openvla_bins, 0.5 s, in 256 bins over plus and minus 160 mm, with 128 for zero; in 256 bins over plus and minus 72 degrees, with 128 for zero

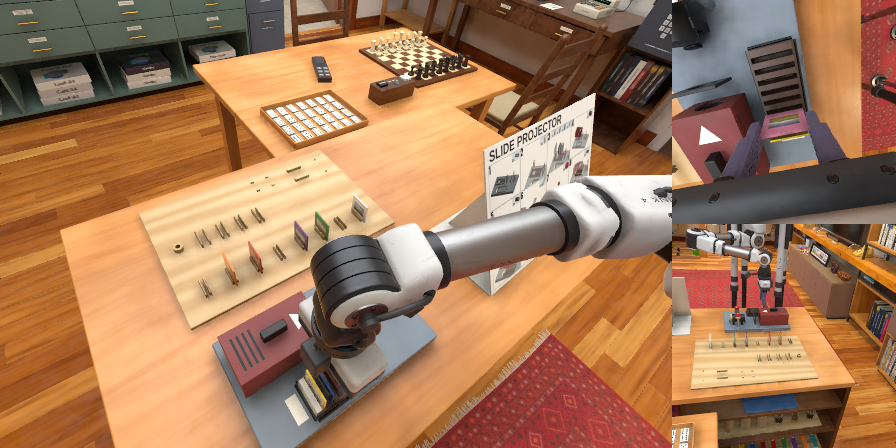R -3 197 460, -8 66 75, 58 64 -50, 49. Base. Camera 578, 9 -66 -75

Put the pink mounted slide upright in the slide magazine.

128 131 132 128 128 128 103 128 128 128
